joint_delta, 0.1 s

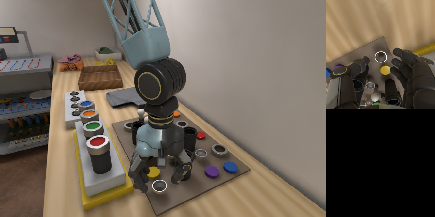R joints 45 45 -31 122 -129 -27 -32, 234 -513 879, 0 0 -100, -10 100 0, 61, tips 0 -43 175, 30 41 178, 0 41 178, -30 41 178. Torso joints 584. Camera -123 -554 1279, 88 9 -46, 11 -99 2

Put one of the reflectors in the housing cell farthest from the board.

R503502506501506505495501t500500500i500500500m500500500r500500500
